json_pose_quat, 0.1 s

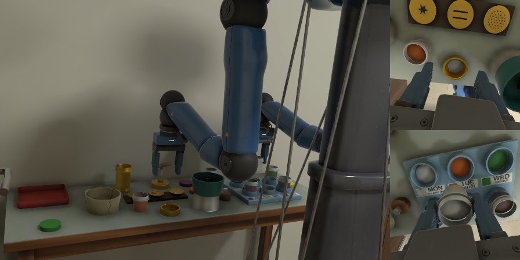R 475 -32 125, 0 0 -100, 23 -97 0, 53. L 327 337 127, 5 1 -100, 16 -99 -1, 66. Base. Camera -794 512 488, 96 -22 -19, -21 -97 8
{"right": {"position": [0.475, -0.032, 0.125], "rotation": [0.002, 0.993, 0.117, 0.000], "gripper": 0.053}, "left": {"position": [0.327, 0.337, 0.127], "rotation": [0.005, -0.996, -0.080, -0.023], "gripper": 0.066}, "base": [0.000, 0.000, 0.000]}

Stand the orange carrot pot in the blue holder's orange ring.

{"right": {"position": [0.482, 0.001, 0.125], "rotation": [0.000, 0.993, 0.117, 0.000], "gripper": 0.047}, "left": {"position": [0.316, 0.385, 0.115], "rotation": [0.007, -0.997, -0.082, -0.009]}}
